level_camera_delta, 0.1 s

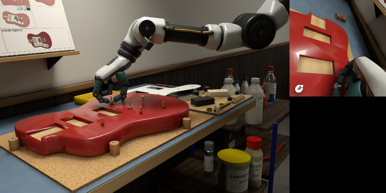R -104 204 762, 0 100 0, -95 0 -31, 4, tips 18 34 106, 18 60 109, 6 44 70, -10 41 63, -21 40 56. Base. Camera 258, -1 24 97, 100 4 0

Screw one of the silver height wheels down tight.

R500501499500500500505t501497499i500504499m500500499r500500500l500500500 B500500500
